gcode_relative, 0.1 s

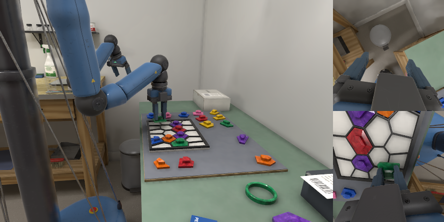R 396 -82 69, 1 0 -100, -100 -4 -1, 26. L 357 448 177, 33 28 -90, 61 -79 -2, 94. Base. Camera 75 -895 377, 38 87 -31, 92 -40 1

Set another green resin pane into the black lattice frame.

T1 G91 G1 X-3.0 Y6.8 Z-2.0 A0.1 B0.0 C-1.6 S0.0
